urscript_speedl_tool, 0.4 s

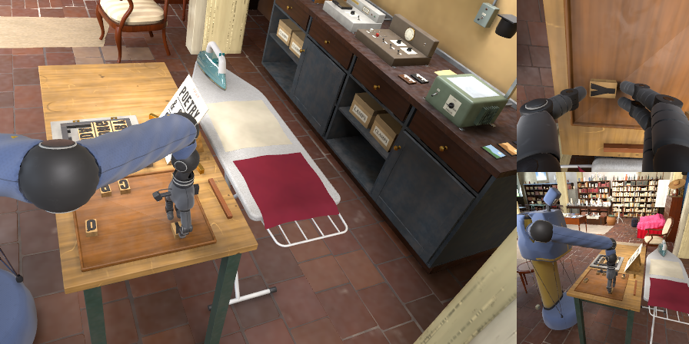R -65 1006 886, -1 100 0, -42 -1 91, 56, tips 0 -40 176, 15 38 178, -15 38 178. Base. Camera 1917, 12 64 76, 98 -18 0

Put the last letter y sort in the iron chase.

speedl(in_tool([-0.001, 0.002, 0.033, -0.01, -0.01, -0.02]), a=5)
rq_move(160)
set_thumb([0.000, 0.000, 0.000])
set_index([0.000, 0.003, 0.000])
set_middle([0.000, 0.003, 0.000])
set_base([0.000, 0.000, 0.000])
